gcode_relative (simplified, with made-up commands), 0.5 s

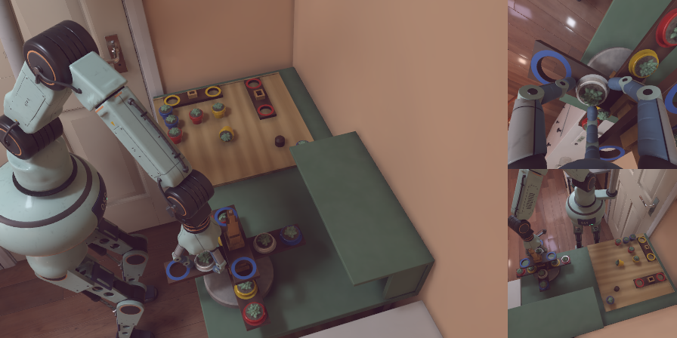R 382 -314 138, 1 0 -100, 98 20 1, 56, tips 0 -37 146, 30 18 146, -31 18 147. Base. Camera 473 -900 1130, 4 65 -76, 99 -11 -4

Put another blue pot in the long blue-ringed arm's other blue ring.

G91 G1 X-4.9 Y30.2 Z44.2 A0.2 B0.1 C0.2 S56.6
M100 (thumb) 0.0 1.4 1.0
